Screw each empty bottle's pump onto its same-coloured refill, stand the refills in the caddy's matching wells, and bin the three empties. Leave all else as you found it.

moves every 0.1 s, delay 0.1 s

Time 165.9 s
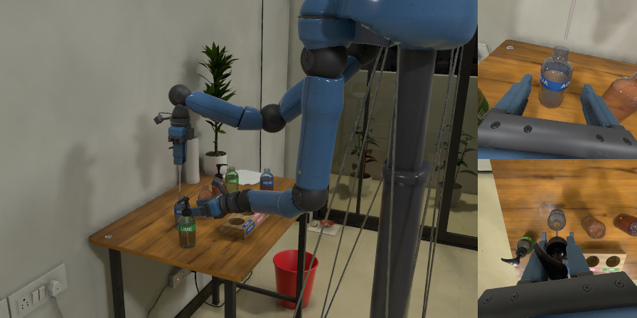C517 R452620642496600500527501596030e531582642 L463662637414530542544500590078e551614551

R518477540501508514500 L536483529501507498500
R526484545501510515500 L530485541499507497500
R529489545501510514500 L522489546497507497500
R524492535501508511500 L511494540497505497500
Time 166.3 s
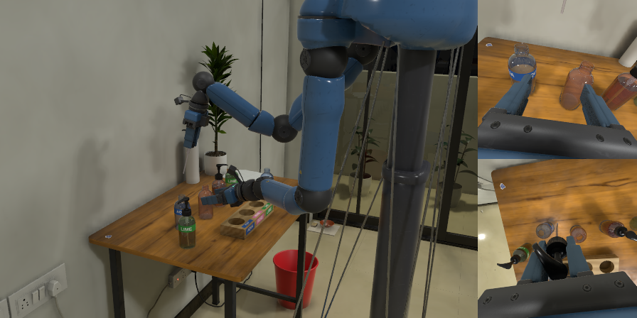C517 R461611659475597503539507592030e542592648 L477655651420534549552498585078e553614549

R516493523501506508500 L503498527497503498500
R507496511 L500499513
L500499503
R500500499501500500500
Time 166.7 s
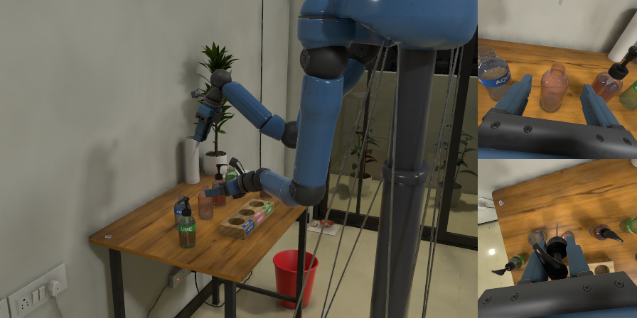C517 R467608668466594506544510589030e551599652 L479654661422537551555500583078e550613557

R500500499
L500500500
B500500499
B497498491
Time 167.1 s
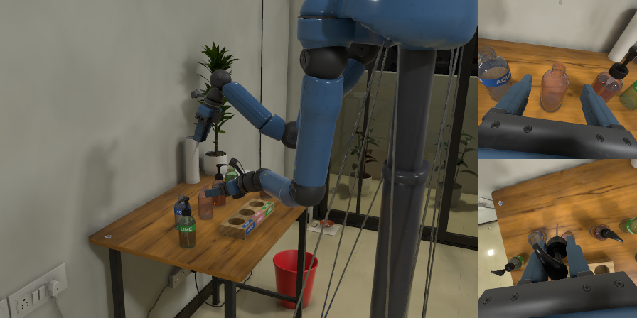C517 R467608668466594507544510589030e551599652 L479654661423537551555500583078e550613557

B491495477
B484492462
L504498501500500500500 B478489449
B475487439
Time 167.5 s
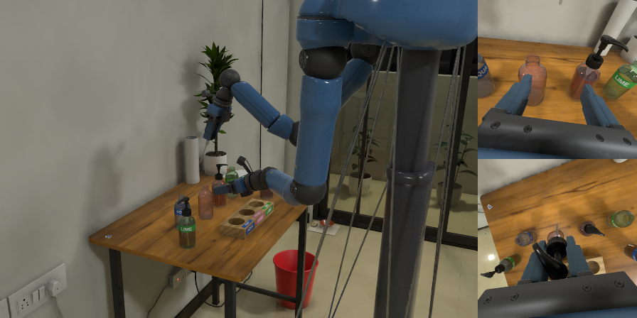C517 R482609681467594510554509584030e565599656 L494655673429538559564500577078e555613563

B473486434
B472487432
B473488435
B477489443
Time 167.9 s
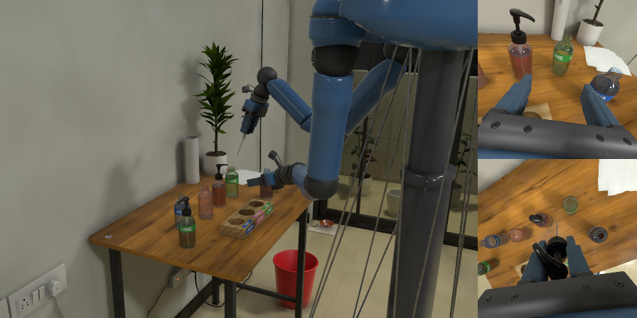C517 R514608700469594516568510573030e587599660 L524654690440537571577500564078e562613569

B482491455
B487493468
B494496483
hold
